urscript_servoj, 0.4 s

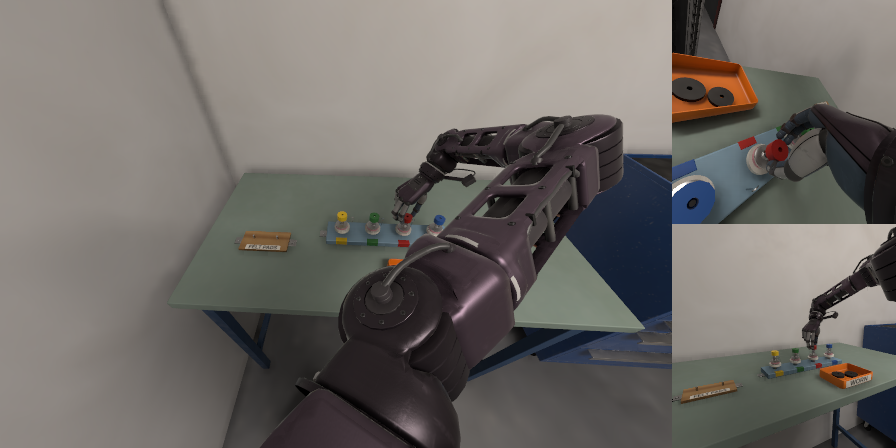R joints 60 120 -96 77 -30 78 61, 132 -558 938, 1 0 -100, 55 83 1, 31, tips 13 18 104, 20 61 105, 5 61 105, -8 33 55, -18 33 50. Torso joints 648. Base. Head -61 46. Camera 89 -75 1370, 33 -61 -72, -88 -48 0
servoj([1.0463, 2.1028, -1.6688, 1.3419, -0.5177, 1.3667, 1.0667])
rq_move(157)
set_thumb([0.013, 0.018, 0.104])
set_index([0.020, 0.061, 0.105])
set_middle([0.005, 0.061, 0.105])
set_ring([-0.008, 0.033, 0.055])
set_little([-0.018, 0.033, 0.050])
set_torso([0.648])
set_base([0.000, 0.000, 0.0000])
set_head([-1.0674, 0.8030])

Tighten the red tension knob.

servoj([1.0437, 2.1018, -1.6681, 1.3429, -0.5173, 1.3643, 1.0717])
rq_move(187)
set_thumb([0.013, 0.023, 0.104])
set_index([0.020, 0.057, 0.105])
set_middle([0.005, 0.056, 0.105])
set_ring([-0.008, 0.034, 0.055])
set_base([0.000, 0.000, -0.0003])
